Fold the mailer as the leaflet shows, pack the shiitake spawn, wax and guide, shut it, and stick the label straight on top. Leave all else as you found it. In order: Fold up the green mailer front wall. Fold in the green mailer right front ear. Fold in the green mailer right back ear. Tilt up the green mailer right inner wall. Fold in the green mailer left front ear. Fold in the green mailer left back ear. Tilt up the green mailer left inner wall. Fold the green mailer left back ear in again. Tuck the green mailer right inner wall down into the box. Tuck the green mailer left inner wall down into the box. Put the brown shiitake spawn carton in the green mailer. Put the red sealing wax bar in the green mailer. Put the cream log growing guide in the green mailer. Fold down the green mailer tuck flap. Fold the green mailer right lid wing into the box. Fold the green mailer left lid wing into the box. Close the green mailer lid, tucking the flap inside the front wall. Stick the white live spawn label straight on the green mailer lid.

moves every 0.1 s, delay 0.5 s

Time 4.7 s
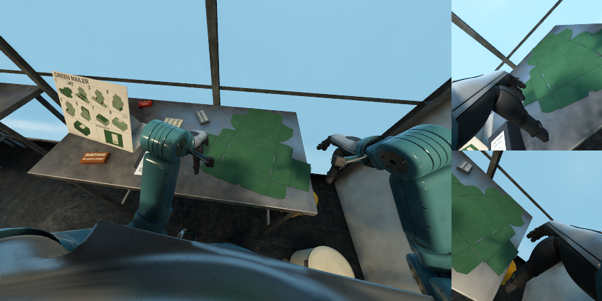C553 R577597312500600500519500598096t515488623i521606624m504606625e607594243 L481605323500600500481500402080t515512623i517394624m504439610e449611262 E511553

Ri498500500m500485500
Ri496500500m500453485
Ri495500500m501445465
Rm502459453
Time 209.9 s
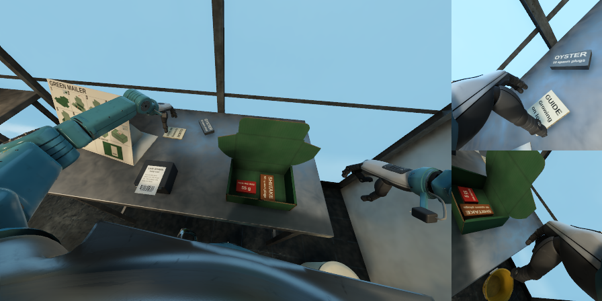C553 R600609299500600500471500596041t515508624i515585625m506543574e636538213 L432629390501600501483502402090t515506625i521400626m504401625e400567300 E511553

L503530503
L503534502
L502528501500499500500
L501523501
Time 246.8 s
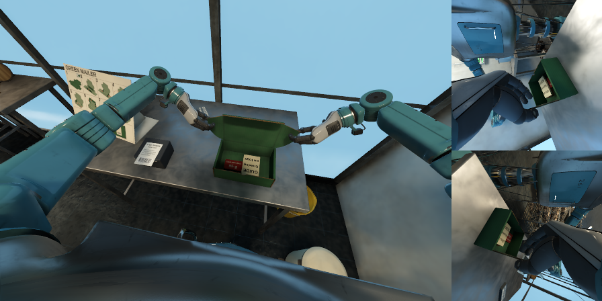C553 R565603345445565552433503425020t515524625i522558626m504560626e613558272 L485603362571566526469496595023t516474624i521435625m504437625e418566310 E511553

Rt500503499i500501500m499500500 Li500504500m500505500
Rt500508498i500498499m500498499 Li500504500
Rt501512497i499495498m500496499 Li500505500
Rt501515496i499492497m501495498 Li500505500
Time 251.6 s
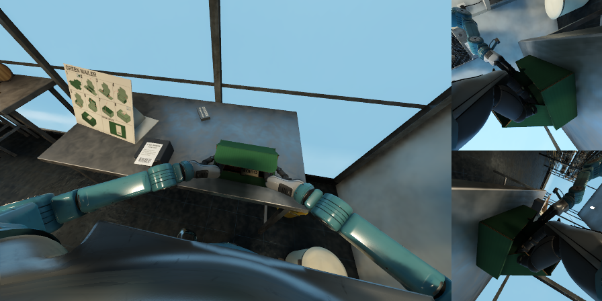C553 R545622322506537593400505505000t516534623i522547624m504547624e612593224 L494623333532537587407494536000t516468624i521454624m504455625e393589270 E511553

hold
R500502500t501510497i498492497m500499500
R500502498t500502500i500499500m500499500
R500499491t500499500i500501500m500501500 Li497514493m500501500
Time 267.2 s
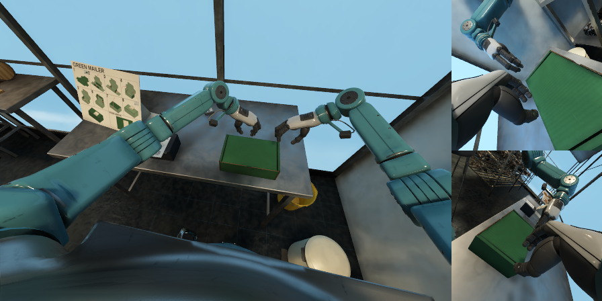C553 R561613348486599502403486519041t515518624i521575626m504575625e599572276 L523617362511598517402508517029t515475624i521431626m504431625e444574310 E511553

L476503491507500505500
L452506481514500510500
L440507475517501513500
L439507474517502516500
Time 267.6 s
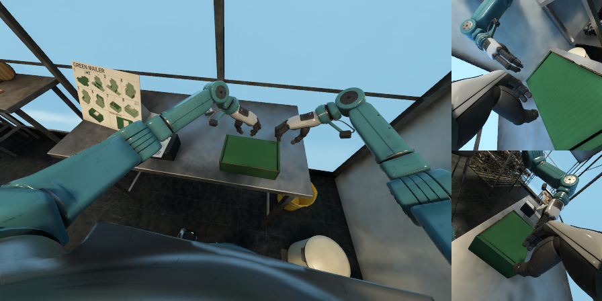C553 R561613348486599502403486519041t515518624i521575626m504575625e600573276 L523616362511598517402508517029t515475624i521431626m504431625e445574311 E511553

L439509475518505520500
L438510475519507523500
L438510475519510525500
L439510475519513527500
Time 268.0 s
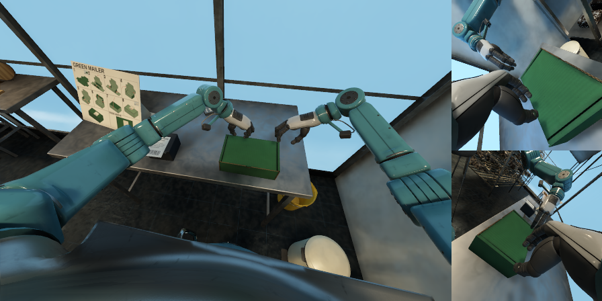C553 R561613348486599502403486519041t515518624i521575626m504575625e599573276 L513617358504596527402499518029t515475624i521431626m504431625e432577308 E511553

L441509477518516528500
L442509478517519529500
L443509479516522528500
L444509479515523526500
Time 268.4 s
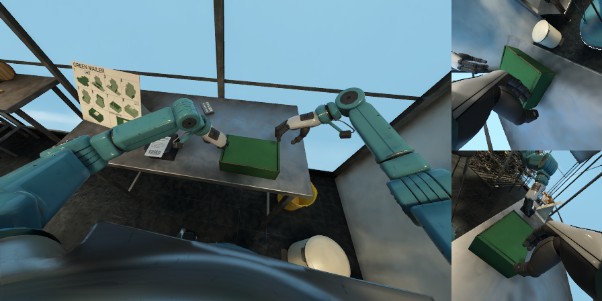C553 R561613348486599502403486519041t515518624i521575626m504575625e600573276 L485620348481583553408467519029t515475624i521431626m504431625e409576300 E511553

L446509480515525525500
L447508481514528523500
L447507483513529522500
L448507484512529522500
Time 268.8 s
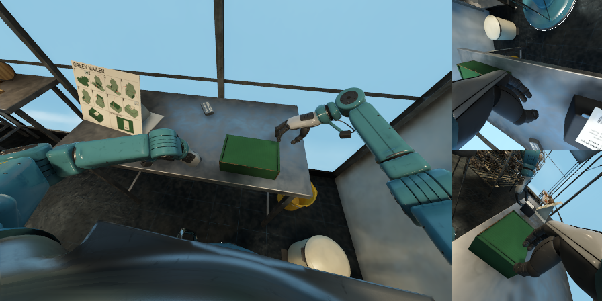C553 R561613349486599502403486519041t515518624i521575626m504575625e600573276 L459623339469553579435428523029t515475624i521431626m504431625e393571291 E511553

L465505488508520515500
L487501495503508506500
hold
hold
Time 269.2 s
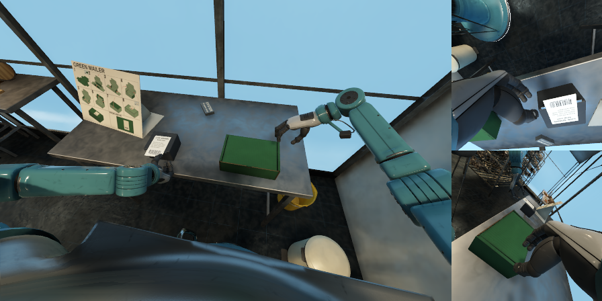C553 R561613349486599502403486519041t515518624i521575626m504575625e600573276 L436626331489525596475406522029t515475624i521431626m504431625e377560275 E511553

hold
hold
hold
hold
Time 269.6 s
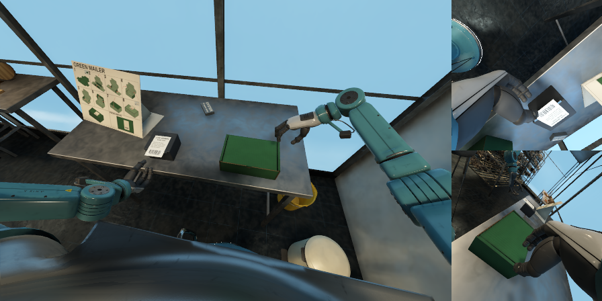C553 R561613349486599502403486519041t515518624i521575626m504575625e600573277 L423628326513514598502401514029t515475624i521431626m504431625e370549265 E511553

hold
L500503512500501500500
L500506523
L501506525
L501504521
L501502518
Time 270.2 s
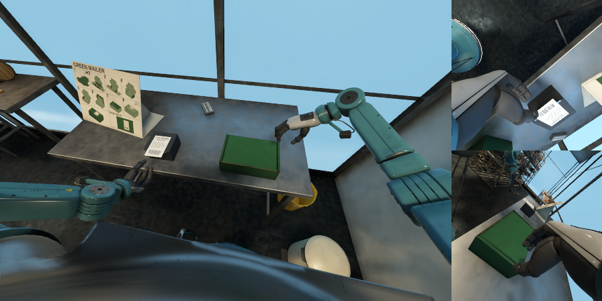C553 R561613349486599502403486519041t515518624i521575626m504575625e600573276 L423627326513514598502401514029t515475624i521431626m504431625e370549265 E511553

L502501515
L502500509
hold
hold
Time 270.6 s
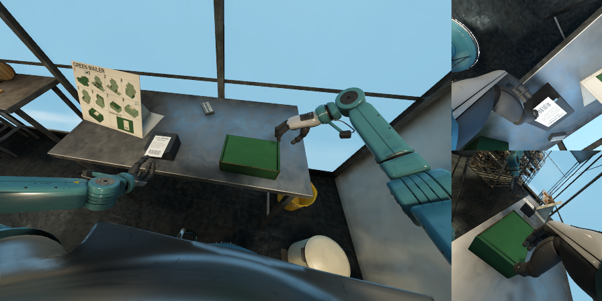C553 R561613348486599502403486519041t515518624i521575626m504575625e600573276 L423629334514514598502401513029t515475624i521431626m504431625e372552267 E511553

hold
L499500500
Lt500498500i500504499m500502500
Lt500496500i500506499m500505500
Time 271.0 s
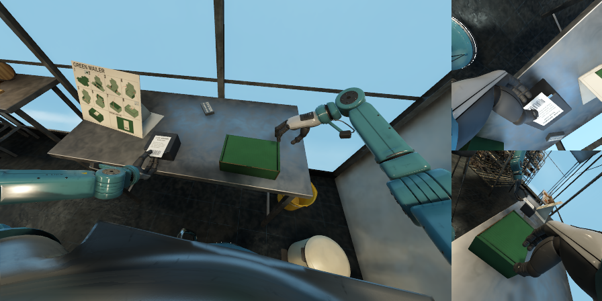C553 R561613348486599502403486519041t515518624i521575626m504575625e600573276 L424630340514514598502401514029t515475624i521431626m504431625e373554269 E511553

Lt500496500i500506500
Lt500496500m500505500
Lt500497500i500504500m500505500
Lt500497500i500505500m500505500
Lt500497500i500505500m500505500
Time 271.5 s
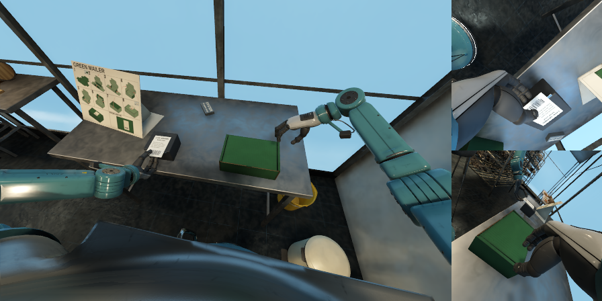C553 R561613349486599502403486519041t515518624i521575626m504575625e600573276 L423630340514514598502401514027t515474624i521433625m504432625e373554269 E511553

Lt500496500i500505500m500505500
Lt500496500i500505500m500505500
Lt500496500i500505500m500505500
Lt500496500i500505500m500505500
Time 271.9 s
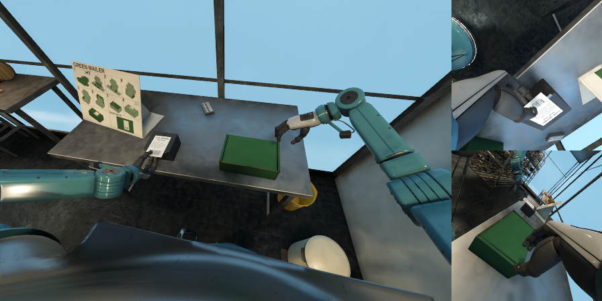C553 R561613349486599502403486519041t515518624i521575626m504575625e600573276 L423630340514514598502401514016t515470624i521439625m504439625e373554269 E511553

Lt500496500
L500499500t500496501
L500495498502500500500
L500490497504500499500t500496499i500504499m500502499
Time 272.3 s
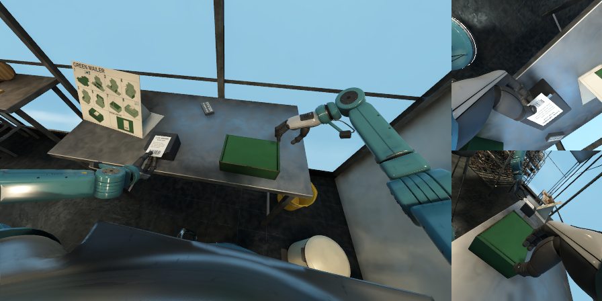C553 R561613349486599502403486519041t515518624i521575626m504575625e600573276 L423630340514514598502401514006t515466624i521445626m504445625e373554269 E511553

L500486494503500499500t501492496i500508497m500504497
L499481492502500500500t501489495i499510496m500506497
L498477492t501488495m500504498
L499475492499500500500t501487496m500505499
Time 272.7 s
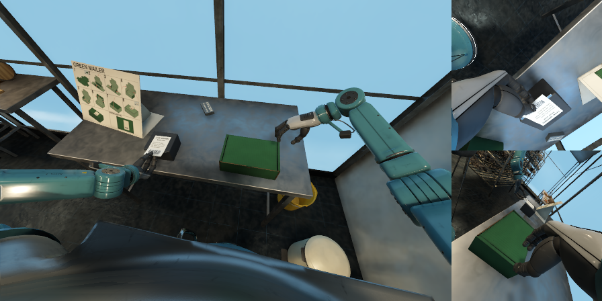C553 R561613349486599502403486519041t515518624i521575626m504575625e600573276 L423629340514513598502401513000t515462625i521448626m504448626e373553269 E511553

L499470491495500500500i499508497
L499469491493500501500
L499479494495501501500
hold
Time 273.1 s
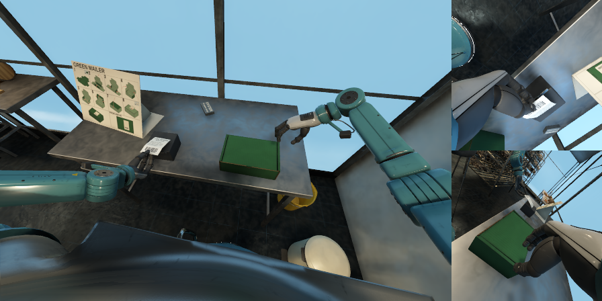C553 R561613349486599502403486519041t515518624i521575626m504575625e600573277 L423622337514509599502400509000t515462624i521451625m504450625e371550267 E511553

hold
hold
L527501506
R500500500500499500500 L553501512499500500500
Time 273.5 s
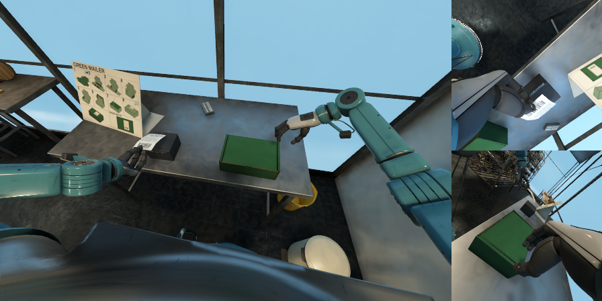C553 R561613349486599502403486519041t515518624i521575626m504575625e600573277 L422610334514517598502401516000t515461624i520450625m504451625e369540262 E511553

L563501515498500500500e526551549
L563500514498501500500e535547550
L563500514e543542550
L563501514499501500500e549538546
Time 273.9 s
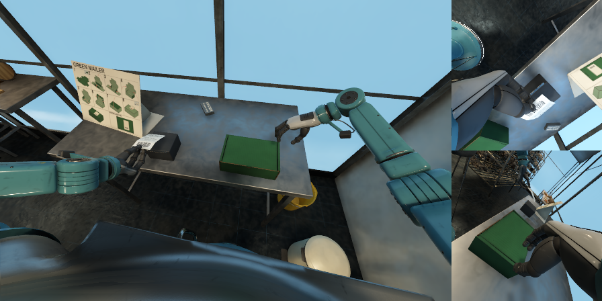C553 R561613349486599502403486519041t515518624i521575626m504575625e600573277 L423610334514517597503402517000t515461624i520451625m504451625e368538260 E511553

L563500514498501501500
L563500512
L562500506499501500500
L562500500499501500500
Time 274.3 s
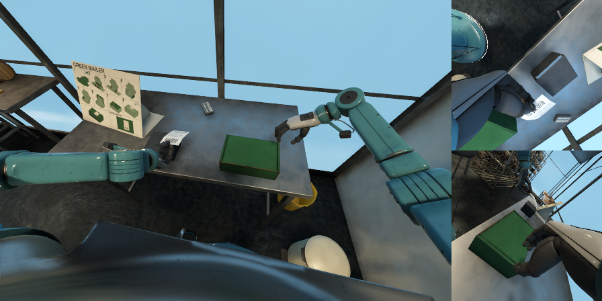C553 R561613349486599502403486518041t515518624i521575626m504575625e599572277 L450610340515520597503402519000t515461624i520450625m504451625e378558279 E511553

L562501491498501500500
L562501484
L561501480499501500500
L560500479499501500500
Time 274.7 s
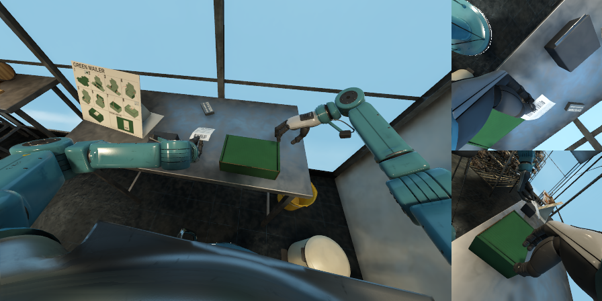C553 R561613349486599502403486518041t515518624i521575626m504575625e599572277 L477610346516522596504402521000t515461624i520450625m504451625e401573298 E511553

L560500479498501499500
L557500480
L535500488499501500500
L512500496t501487495
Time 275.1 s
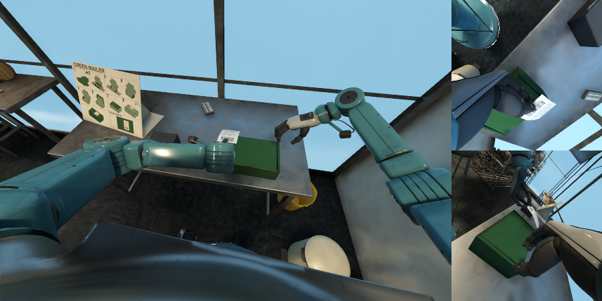C553 R561613349486599502403486518041t515518624i521575626m504575625e599572277 L504611341517524596505403523000t515461624i520450625m504451625e428580306 E511553

hold
L499500500
L500501500
L500508501500500501500
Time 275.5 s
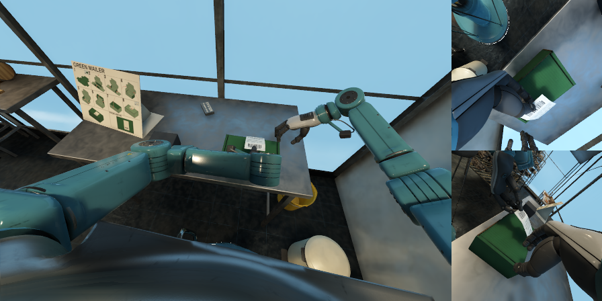C553 R561613349486599502403486518041t515518624i521575626m504575625e599572277 L529611333517525595505403525000t515461624i520450625m504451625e454582305 E511553

L500515501500499502500
R498500500 L501518501
R495501501500500499500 L501517501499500502500
R483503504500500497500 L500513500496500502500
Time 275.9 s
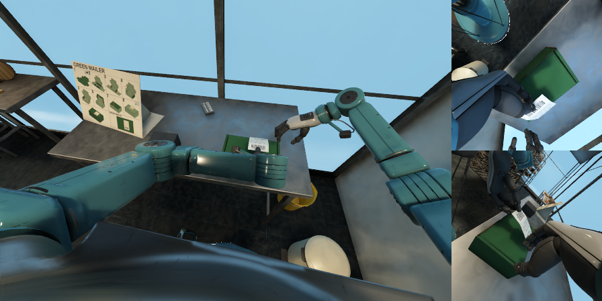C553 R561613349486599502403486518041t515518624i521575626m504575625e600572277 L530611332518526595505403525000t515461624i520450625m504451625e458582304 E511553

R471505507499500495500 L500508499492500502500
R463507508499501493500 L500506500490500502500
R460508508499501493500 L500505500489500502500
R463509504499500494500 L500505501488500502500
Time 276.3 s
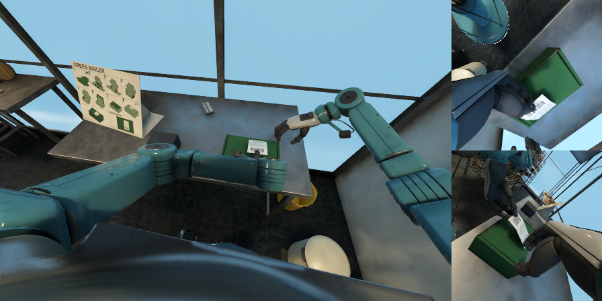C553 R560613349486599502403486518041t515518624i521575626m504575625e599572277 L530617333517526595507404525000t515461624i520451625m504451625e458583303 E511553

R468511500499500496500 L501505502487500503500
R475513493500500498500 L501505503485500503500
R482515488 L501504504484500503500
R489517490 L501503503488500502500
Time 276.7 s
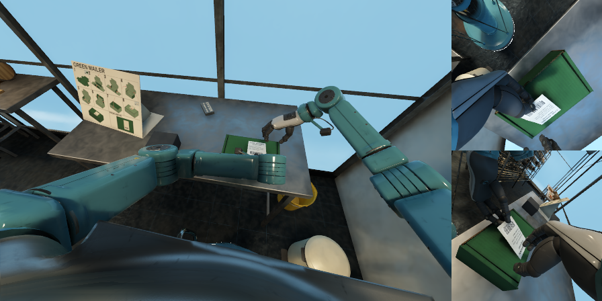C553 R548616351495600501402494519041t515518624i521575626m504575625e593573281 L530622333515538591510408537000t515461624i520450625m504451625e459584302 E511553

R494517494 L500502502493500501500
R497515497 L500501501
R499512499
R501508500m500501500
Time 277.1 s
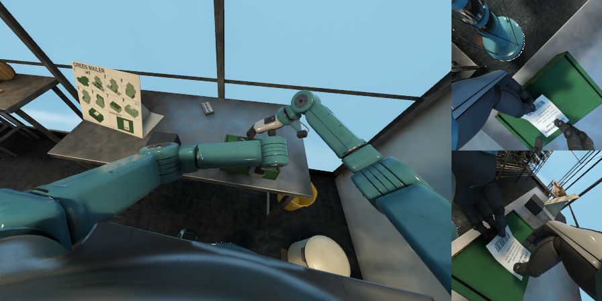C553 R535621350500600500402500519041t515518624i521575626m504575625e585574283 L530624333513557581513418555000t515461624i520451625m504451625e461582303 E511553

Rt500501500
Ri501501500
Rt500502500m500502501
Lt500490497i500506498m501503498
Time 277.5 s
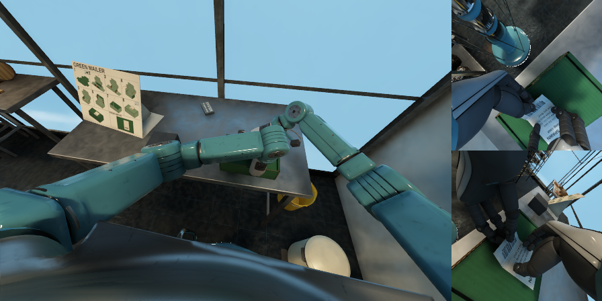C553 R533627348500600500402499519041t515518624i521575625m504574625e585578281 L530625334512564576515423563000t515461624i520451625m504451626e462581303 E511553

L500499502t500497499i500502499m500501499
Ri500501500m499502501 L501498503t500501500i500499500m500499500
L501497503t500501500
Rt499503500m499503501 L501497503t500501499i500495501m500498500e501494504
Ri500501500 L501497504t500501499i500492502m500497500e500492506
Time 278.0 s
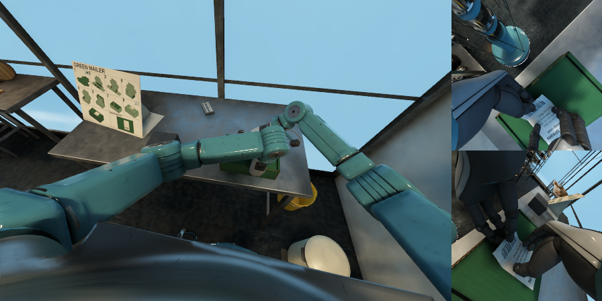C553 R533627348500600501402500519042t516517624i521575625m504574625e584578282 L530625334513564576515423562000t515461624i520451625m504451626e463581303 E511553

Rm500503501 L501497504t500504499i500488501m500492500e501492505
L501498503t500511500i500481499m500486500e501495503
L501498504t500513500i500477496m500485500
L500497503t500508501i501479496m500488500
